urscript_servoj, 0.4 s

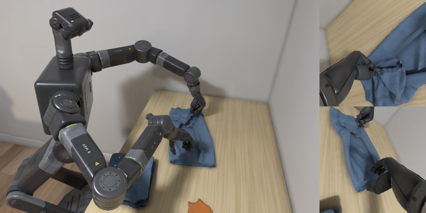R joints 63 57 -63 120 54 -64 31, 474 -181 63, 5 -1 -100, 86 50 3, 43, tips 15 18 125, 21 76 125, 4 76 125, -12 77 122, -27 79 109. L joints 100 18 -112 61 99 -64 30, 603 116 46, -40 8 -91, -89 19 41, 0, tips 14 -40 125, 22 -53 126, 5 -50 125, -13 -47 121, -27 -48 110. Torso joints 242. Base. Camera 300 -960 791, 9 84 -54, 99 -12 -1
servoj([1.0934, 0.9909, -1.1051, 2.0901, 0.9369, -1.1154, 0.5326]) # right
rq_move(140) # right
set_thumb([0.015, 0.018, 0.125]) # right
set_index([0.021, 0.076, 0.125]) # right
set_middle([0.004, 0.076, 0.125]) # right
set_ring([-0.012, 0.077, 0.122]) # right
set_little([-0.027, 0.079, 0.109]) # right
servoj([1.7527, 0.3160, -1.9593, 1.0598, 1.7217, -1.1107, 0.5192]) # left
rq_move(255) # left
set_thumb([0.014, -0.040, 0.125]) # left
set_index([0.022, -0.053, 0.126]) # left
set_middle([0.005, -0.050, 0.125]) # left
set_ring([-0.013, -0.047, 0.121]) # left
set_little([-0.027, -0.048, 0.110]) # left
set_torso([0.242])
set_base([0.000, 0.000, 0.0000])

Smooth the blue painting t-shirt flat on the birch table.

servoj([1.1423, 0.9935, -1.1257, 1.9892, 1.1801, -1.0742, 0.1282]) # right
servoj([1.7459, 0.3158, -1.9616, 1.0611, 1.7110, -1.0976, 0.5249]) # left
set_thumb([0.020, -0.081, 0.103]) # left
set_index([0.019, -0.028, 0.115]) # left
set_middle([0.005, -0.040, 0.120]) # left
set_little([-0.027, -0.048, 0.109]) # left
